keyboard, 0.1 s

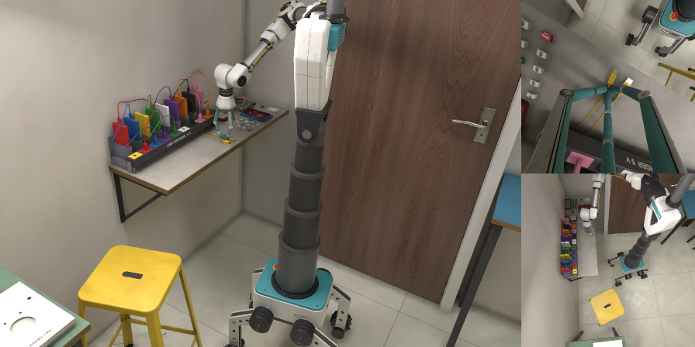R -119 903 1790, 0 100 1, -54 1 -84, 0, tips 0 -9 201, 4 3 201, -4 2 201. Base. Camera 1737, 2 52 85, 100 -4 0

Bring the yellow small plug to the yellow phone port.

> index -1 -1 0 middle 1 -1 0
